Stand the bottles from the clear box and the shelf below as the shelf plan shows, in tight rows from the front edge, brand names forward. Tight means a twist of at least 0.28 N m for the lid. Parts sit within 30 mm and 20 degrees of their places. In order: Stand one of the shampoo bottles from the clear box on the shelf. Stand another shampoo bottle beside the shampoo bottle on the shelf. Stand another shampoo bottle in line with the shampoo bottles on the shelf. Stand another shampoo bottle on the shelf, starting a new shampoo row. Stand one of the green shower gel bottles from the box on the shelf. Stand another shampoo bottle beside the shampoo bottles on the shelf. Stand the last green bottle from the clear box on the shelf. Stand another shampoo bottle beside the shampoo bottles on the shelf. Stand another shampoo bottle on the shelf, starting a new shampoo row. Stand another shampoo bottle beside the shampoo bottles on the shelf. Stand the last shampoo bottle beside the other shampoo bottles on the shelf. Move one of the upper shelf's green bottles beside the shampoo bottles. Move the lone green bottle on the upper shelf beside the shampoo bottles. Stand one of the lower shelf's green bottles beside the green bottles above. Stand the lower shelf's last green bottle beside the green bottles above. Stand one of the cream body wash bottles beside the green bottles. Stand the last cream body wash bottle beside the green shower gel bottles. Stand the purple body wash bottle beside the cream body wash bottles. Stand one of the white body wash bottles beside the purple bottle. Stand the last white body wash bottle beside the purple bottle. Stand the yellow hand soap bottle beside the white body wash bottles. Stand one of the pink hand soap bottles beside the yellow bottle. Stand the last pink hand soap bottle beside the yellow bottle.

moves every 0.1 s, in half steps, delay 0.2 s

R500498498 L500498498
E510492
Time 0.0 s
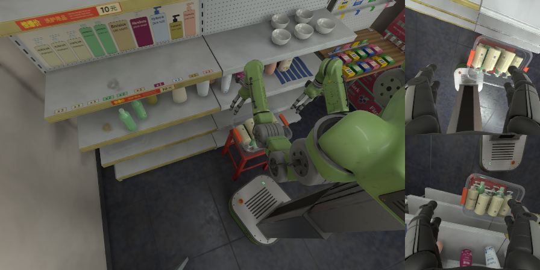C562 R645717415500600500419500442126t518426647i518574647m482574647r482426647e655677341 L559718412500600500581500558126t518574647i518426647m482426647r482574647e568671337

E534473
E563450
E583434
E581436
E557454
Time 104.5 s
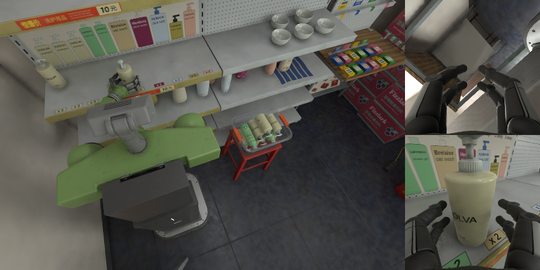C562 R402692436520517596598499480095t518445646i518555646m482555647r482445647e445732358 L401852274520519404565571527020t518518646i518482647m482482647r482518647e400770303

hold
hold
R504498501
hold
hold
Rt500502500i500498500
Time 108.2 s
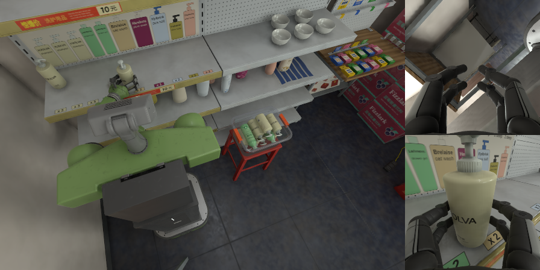C562 R402691436519518596598499481065t518457646i518538646m482538646r482457646e444731359 L401852274520519404565571527020t518518646i518482647m482482647r482518647e400770303

R423456492496470499500
R396462485494460498500
R382468477494454498500
R379472470494450498500
R380476460494446498500
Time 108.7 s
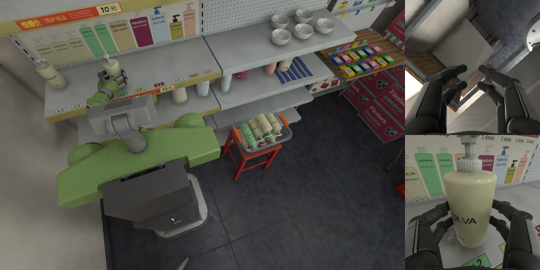C562 R383682434497521598600498504065t518457646i518538646m482538646r482457646e436722359 L401852274520519404565571527020t518518646i518482647m482482647r482518647e400770303

R383484452493446496500
R385492445495444494500
R389500439499440496500
R392508436506438502500
R400512437508440509500
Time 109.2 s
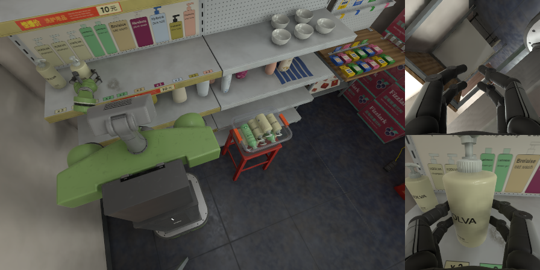C562 R350679423454527585587495549065t518457646i518538646m482538646r482457646e432716358 L401852274520519404565571527020t518518646i518482647m482482647r482518647e400770303

R415522443506448516500
R434526455502460520500
R464518475500478513500
R491502489500492506500
hold
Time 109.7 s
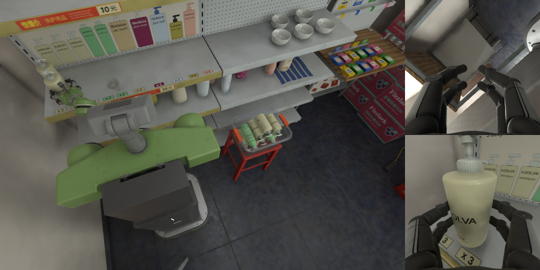C562 R326685409421518558559499581065t518457646i518538646m482538646r482457646e433723358 L401852274520519404565571527020t518518646i518482647m482482647r482518647e400770303

R507496498499498502500
hold
hold
hold
R502494499
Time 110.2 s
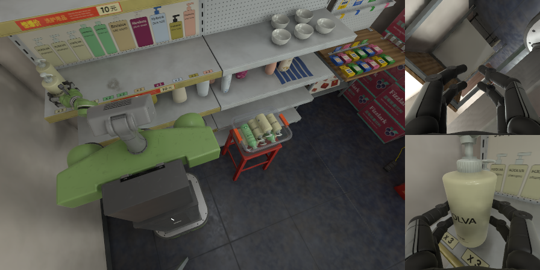C562 R325685409419517556557500582065t518457646i518538646m482538646r482457646e434723359 L401852274520519404565571527020t518518646i518482647m482482647r482518647e400770303

R497496503
R484502512
R473508521
R463512526
R458512529502500501500
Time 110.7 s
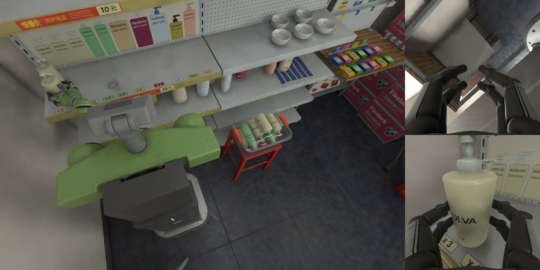C562 R322686411419518557557500582065t518457646i518538646m482538646r482457646e432722360 L401852274520519404565571527020t518518646i518482647m482482647r482518647e400770303

R457510531
R460508530
R465506525
R473506519
R481504513
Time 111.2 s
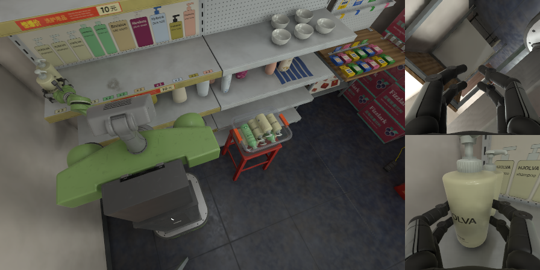C562 R310690420420517557558499582065t518457646i518538646m482538646r482457646e425716364 L401852274520519404565571527020t518518646i518482647m482482647r482518647e400770303

R489504507
R498504501
R502504499
hold
hold
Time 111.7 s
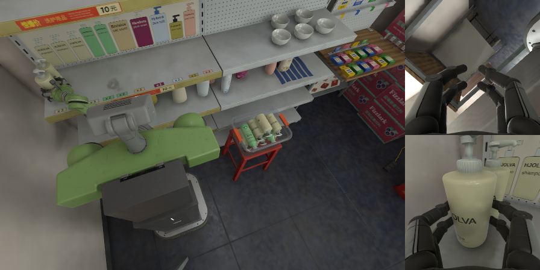C562 R306692422419517557557499582065t518457646i518538646m482538646r482457646e423715365 L401852274520519404565571527020t518518646i518482647m482482647r482518647e400770303

Rt500513499i500481497m500481497r500519498
Rt499500500i500499500m500499500r500500501
Rt500499500i500501500m500501500r500499500
R505500497t500499500i500501500m500501500r500499500
Rt500499500i500501500m500501500r500499500
Rt500498500i500502500m500502500r500498500
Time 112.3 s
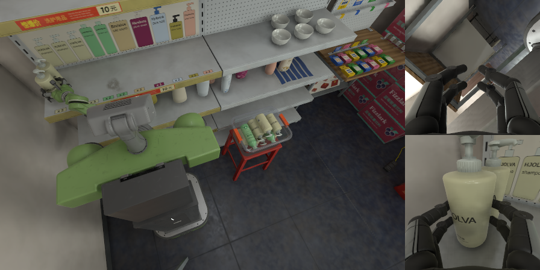C562 R306692422419517557557499582069t518455647i518540647m482540647r482455647e423715365 L401852274520519404565571527020t518518646i518482647m482482647r482518647e400770303

Rt500496500i500504500m500504500r500496500
Rt500497500i500503500m500503500r500497500
Rt501500500i500505500m500505500r500500499
Rr500502500
R511496493t500502500
R524496484
R542494473
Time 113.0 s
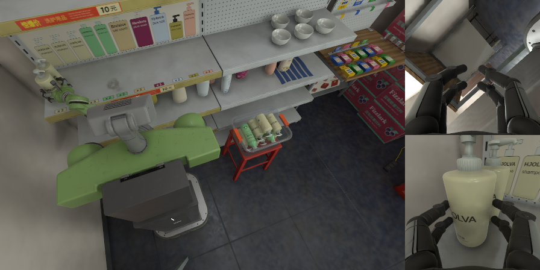C562 R307692422419517557557499582078t519452647i518546647m482546647r482453646e424716365 L401852274520519404565571527020t518518646i518482647m482482647r482518647e400770303

R557492463
R574488455501500498500
R592484457504502495500
R602474489512508489500
R599462540521516479500
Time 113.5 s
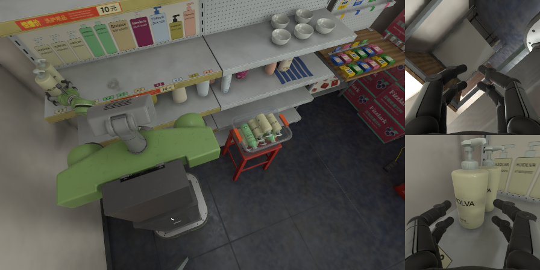C562 R320691413419517557557498582077t518453647i518546647m482547647r482453647e434725360 L401852274520519404565571527020t518518646i518482647m482482647r482518647e400770303

R593456580525520472500
R592458597526522468500
R597462596525522466500
R600464592525522464500
R603466587522522463500
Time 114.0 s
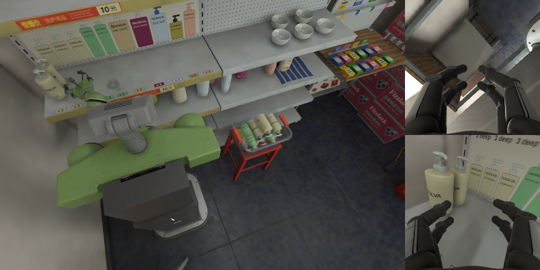C562 R345682428433521571565470570077t518453647i518547647m482547647r482453647e439722365 L401852274520519404565571527020t518518646i518482647m482482647r482518647e400770303

R606470586520522462500
R609474583518520460500
R612476579515520458500
R614478574513520458500
R617480570511518457500
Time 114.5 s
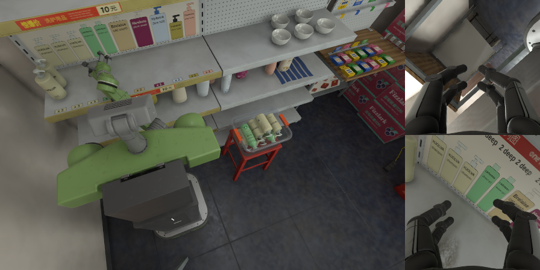C562 R373675451455526585559436550077t518453647i518547647m482547647r482453647e444717373 L401852274520519404565571527020t518518646i518482647m482482647r482518647e400770303

R619484569507518456500
R620484565503518455500
R622488560501516454500
R626488554499516454500
R627490551497514455500
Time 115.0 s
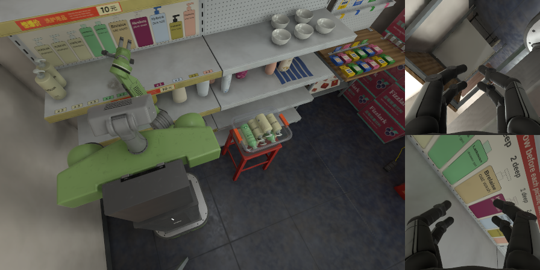C562 R404671470481533592535414538077t518453647i518547647m482547647r482453647e451712382 L401852274520519404565571527020t518518646i518482647m482482647r482518647e400770303

R629492549495514455500
R631494543493514454500
R632498540488512455500
R632498533486510456500
R633500529482510455500
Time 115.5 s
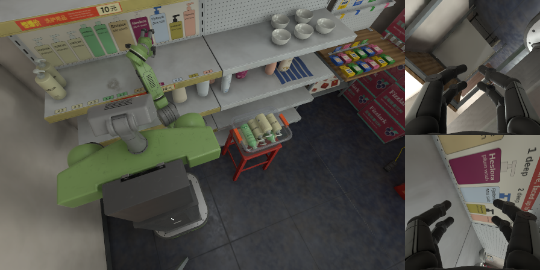C562 R438669483507540592501408540077t518453647i518547647m482547647r482453647e460707391 L401851274520519404565571527020t518518646i518482647m482482647r482518647e400770303

R635500524480510456500
R637502518479508458500
R607504511483506468500
R555502504
hold
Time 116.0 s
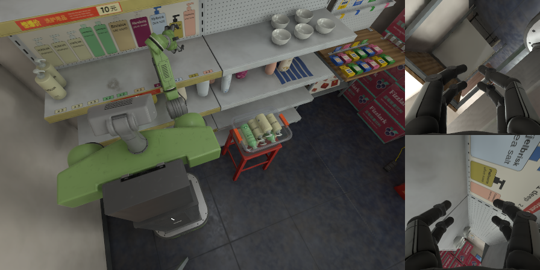C562 R474670490530547583471422555077t518453647i518547647m482547647r482453647e471703397 L401851274520519404565571527020t518518646i518482647m482482647r482518647e400770303

R497498497500500500500
R497498497
hold
R530500498494502492500t500502500i500497500m500497500r500503500
R583504502484502478500t500507500i500490500m500490500r500511500
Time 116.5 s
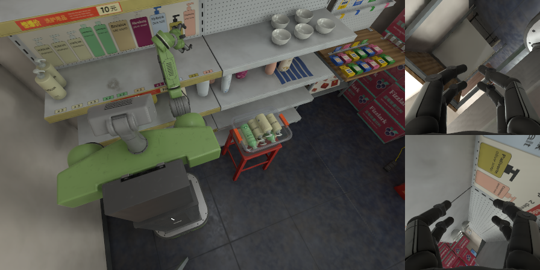C562 R478670491533548581468425558077t518453647i518547647m482547647r482453647e472703397 L401851274520519404565571527020t518518646i518482647m482482647r482518647e400770303

R625510502474502467500t500503500i500496500m500496500r500504500
R640512498469502466500t500499500i500502500m500502500r500498500
R638514493466500467500
R636516486466500469500
R634520479465498471500
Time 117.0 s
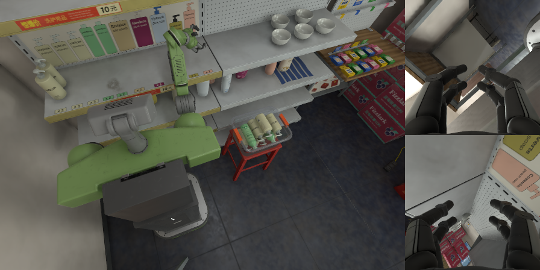C562 R504673491545554571454446571071t518456647i518543647m482543647r482457647e483700401 L401851274520519404565571527020t518518646i518482647m482482647r482518647e400770303

R633520473464498475500
R631524468463496478500
R630528464460494480500
R627532459460492482500
R623536453460490486500
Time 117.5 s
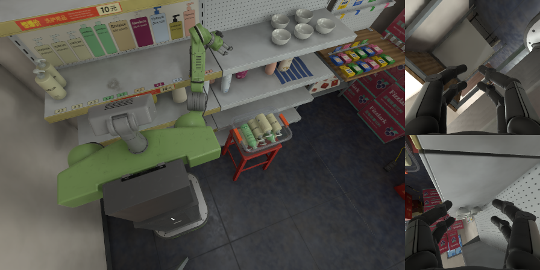C562 R539679484557563553443484581074t518455647i518545647m482545647r482455647e499698402 L401851274520519404565571527020t518518646i518482647m482482647r482518647e400770303

R620540446460490488500
R618542441459488490500
R613548438460484494500
R607554434461482497500
R602558430463480499500
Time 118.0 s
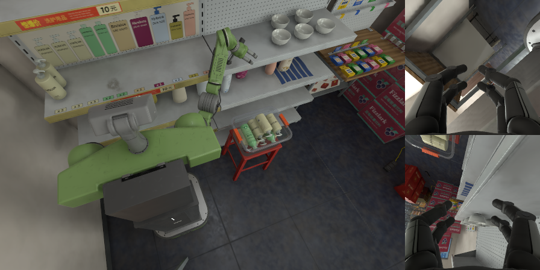C562 R571690471560572534435520573074t518455647i518545647m482545647r482455647e514699399 L401851274520519404565571527020t518518646i518482647m482482647r482518647e400770303

R595564428463478504500
R589570424465476506500e554526474
R584576423467472507500
R575584422470470510500
R567592424471468512500
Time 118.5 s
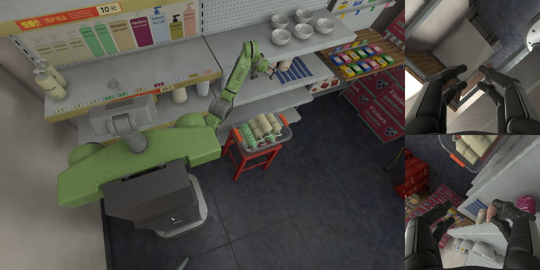C562 R597708452553583519422539548074t518455647i518545647m482545647r482455647e529705392 L401851274520519404565571527020t518518646i518482647m482482647r482518647e401770303

R556598425475464515500
R547606428478460516500
R537614434484458518500
R526620441489456517500
R514626448494456519500
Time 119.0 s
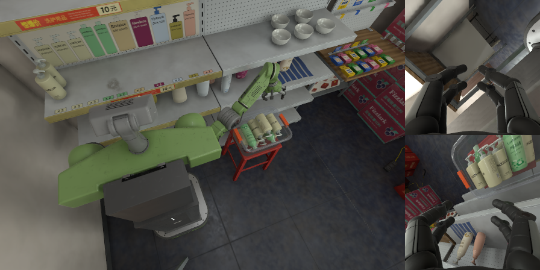C562 R613735433536592514407535511074t518455647i518545647m482545647r482455647e538716382 L401851274520519404565571527020t518518646i518482647m482482647r482518647e401770303

R503630455499456518500
R496622463502460515500
R493604473503466511500
R493570483502476507500
R494532492
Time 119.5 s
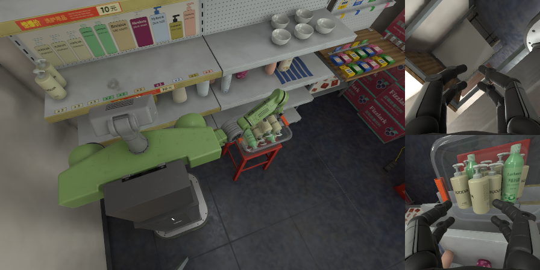C562 R614768422514597520406520473074t518455647i518545647m482545647r482455647e541730372 L401851274520519404565571527020t518518646i518482647m482482647r482518647e401770303

hold
hold
hold
hold
hold
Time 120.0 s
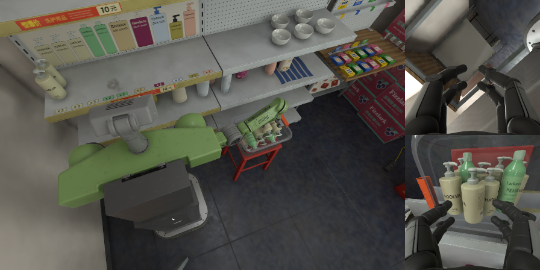C562 R614774420511597522408518466074t518455647i518545647m482545647r482455647e541732372 L401851274520519404565571527020t518518646i518482647m482482647r482518647e401770303

R496498499
hold
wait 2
R491516516503500497500
R484534533505500491500
R482552539505500489500
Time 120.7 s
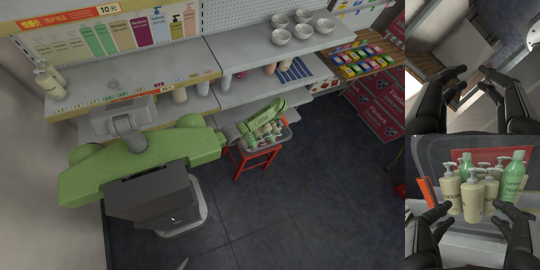C562 R613775422511597523408519467074t518455647i518545647m482545647r482455647e540733372 L401851274520519404565571527020t518518646i518482647m482482647r482518647e401770303

R489560536505500491500
R500564529504500495500
R508560521501500496500
R509550513
R505536510
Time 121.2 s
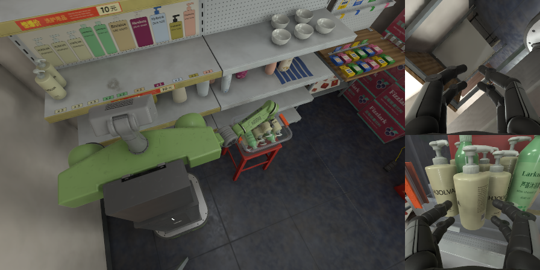C562 R612791430517595525409525467074t518455647i518545647m482545647r482455647e536741374 L401851274520519404565571527020t518518646i518482647m482482647r482518647e401770303

R503526505
R503518503
hold
R500510500
R500510500
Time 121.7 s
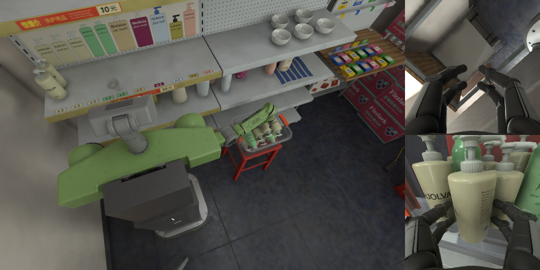C562 R613797432518595525409526467074t518455647i518545646m482545647r482455647e537742375 L401852273520519404565571527020t518518646i518482647m482482647r482518647e400770303

hold
Rt500503500i500496501m500497500r500503500
Rt500505500i500494501m500495500r500505500
Rt500505500
Rt500505500i500500501m500495500r500505500
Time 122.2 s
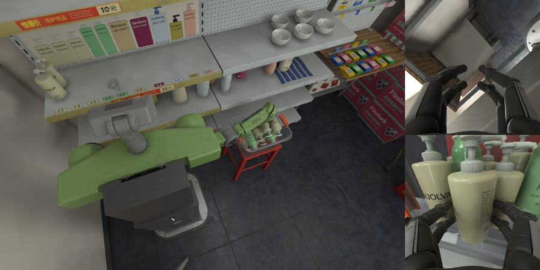C562 R613797432517595525409525467070t518457647i518543646m482543647r482457647e538742375 L401852273520519404565571527020t518518646i518482647m482482647r482518647e400770303

Rt500501500i500498501m500498500r500502500
Rt500510499i500484499m500485498r500515498
Rt500520496i500470495m500471494r500528494
Rt500526494i500461490m500462490r500537490
hold
hold
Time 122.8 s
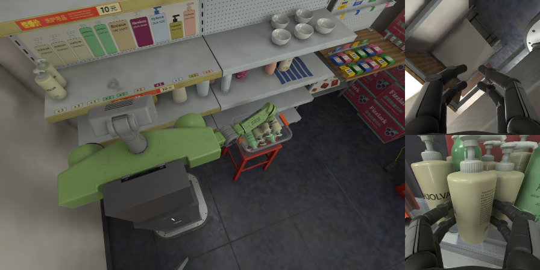C562 R613797432518595525409525467065t518460646i518541646m482541646r482461646e537742375 L401851274520519404565571527020t518518646i518482647m482482647r482518647e400770303

R499494498m500464490
R497478497r500535490
R495452494
R494424492
R493404494504502501500
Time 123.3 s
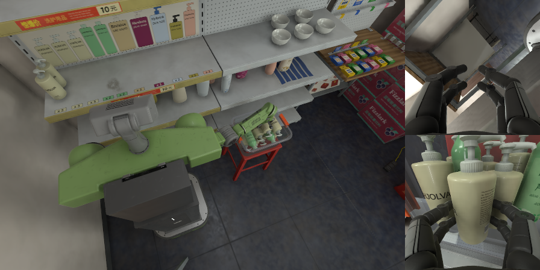C562 R613794432517595525409525467065t518460646i518541646m482540646r482461646e537741374 L401851274520519404565571527020t518518646i518482647m482482647r482518647e401770303

R494396498507508504500
R494412507516520509500
R492436514523530515500
R487454521529538521500
R488456526534542525500
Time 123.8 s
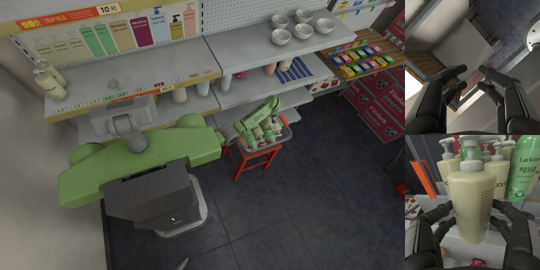C562 R611774433515593533404522482065t518460646i518541646m482540646r482461646e537735373 L401851274520519404565571527020t518518646i518482647m482482647r482518647e401770303

R486458525535544529500
R485454523534542531500
R482450524534540531500
R480446523534538533500
R479442523533536537500
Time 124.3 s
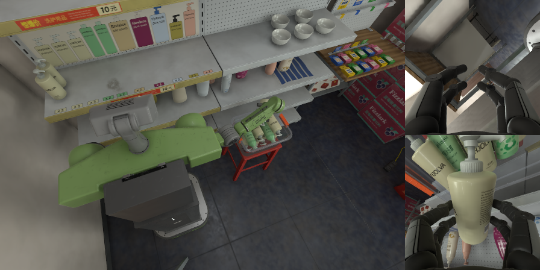C562 R607763440509583555403496523065t518460646i518541646m482540646r482461646e536732370 L401851274520519404565571527020t518518646i518482647m482482647r482518647e401770303

R477438522532536539500
R475432522532534541500
R469428520533530543500
R465422519535526544500
R459418519534524546500
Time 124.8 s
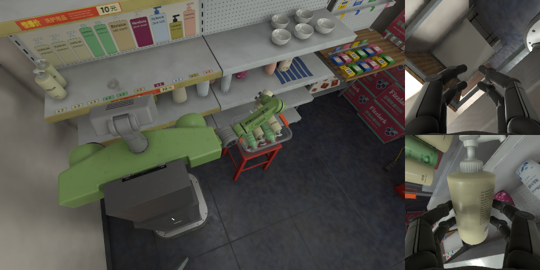C562 R601747448504566575423454544065t518460646i518541646m482540646r482461646e534730367 L401851274520519404565571527020t518518646i518482647m482482647r482518647e401770303

R452412519531518549500
R444406519531514551500
R434402518531510551500e479496492
R424398517530506553500e478508496
R414398516527500550500e484518499 Le500500500
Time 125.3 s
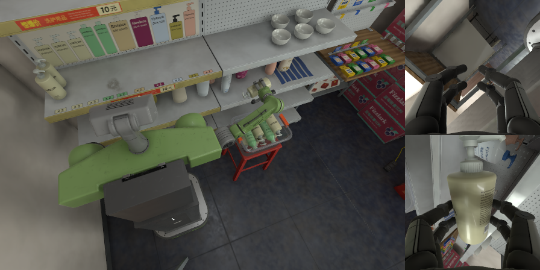C562 R588724453494541591460415536065t518460646i518541646m482540646r482461646e528728364 L401851274520519404565571527020t518518646i518482647m482482647r482518647e401770303

R408402514524494547500e482514503
R400408514520488544500
R396412513518486539500
R390420511514484536500
R393428510512482531500
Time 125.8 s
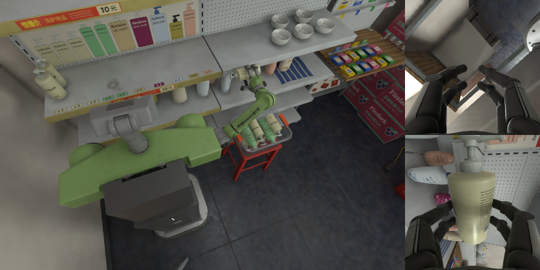C562 R564699458478517596498401517065t518460646i518541646m482540646r482460646e522730364 L401851274520519404565571527020t518518646i518482647m482482647r482518647e401770303

R429456506507486519500
hold
hold
R501498498
R490492499502498501500
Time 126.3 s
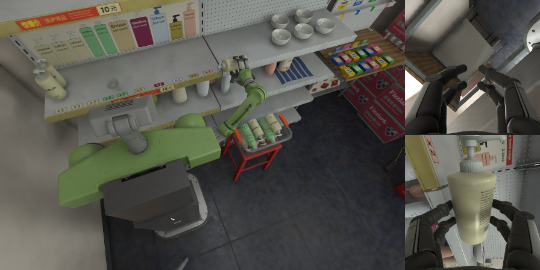C562 R549690460468508594511401512065t518460646i518541646m482540646r482460646e518729364 L401851274520519404565571527020t518518646i518482647m482482647r482518647e401770303

R449472502503492511500e495514509
R404452507504484520500 L498502499
R379444508505478525500 L498504499
R372446508503476524500
R371452505501474523500 L501504498
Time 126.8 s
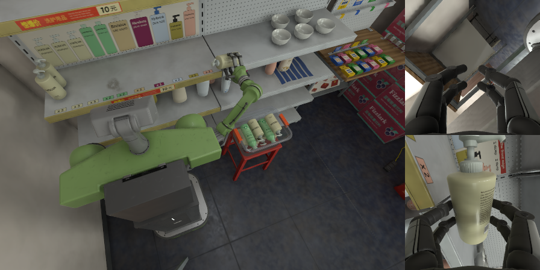C562 R532682461458501591522403511065t518460646i518541646m482540646r482460646e514731366 L401852274520519404565571527020t518518646i518482647m482482647r482518647e401771302

R372456503499474523500
R370460501496474522500
R368466500494474521500 L498502499
R367470498492472521500 L498504499
R366474495489472522500
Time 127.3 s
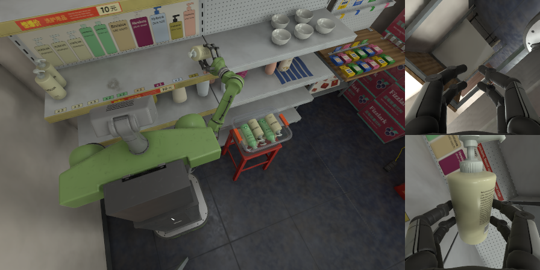C562 R498672463440493579537410520065t518460646i518541646m482540646r482460646e507732369 L401852274520519404565571527020t518518646i518482647m482482647r482518647e400771303

R367478491487474521500 L501502498
R367482490484474518500 L501502498
R367484483482474518500 L501504498
R366490481480474517500
R368494475478474516500 L500502500
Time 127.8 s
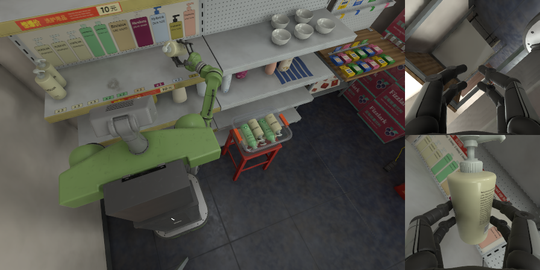C562 R463667461424490565546421541065t518460646i518541646m482540646r482460646e498732373 L401853274520519404565571527020t518518646i518482647m482482647r482518647e400772303

R367496471475474515500 L500502500
R369500465473476513500
R370504459472478510500 L499502498
R374508454470478510500 L499504498
R376510448469478507500
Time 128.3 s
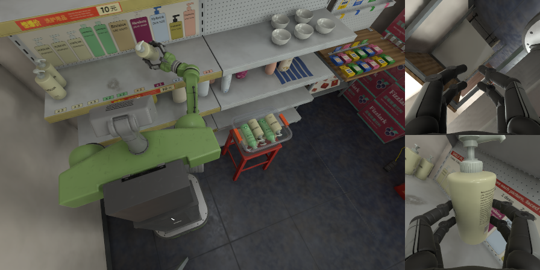C562 R428667453413492549543440567065t518460646i518541646m482540646r482460646e487732374 L401854274520519404565571527020t518518646i518482647m482482647r482518647e400772304

R379514443469480505500 L501502498
R383518438470482503500
R387522431468482501500 L500502500
R389524425467484498500 L500502500
R394526420467486498500 L500502500
